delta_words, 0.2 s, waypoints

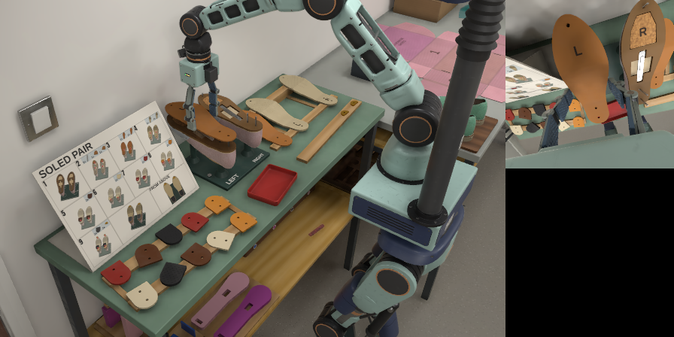R -142 813 1253, 0 100 -1, 60 1 80, 82. Base. Camera 1006, 0 62 78, 100 0 0

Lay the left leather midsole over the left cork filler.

R down 12 close 10 B499500500
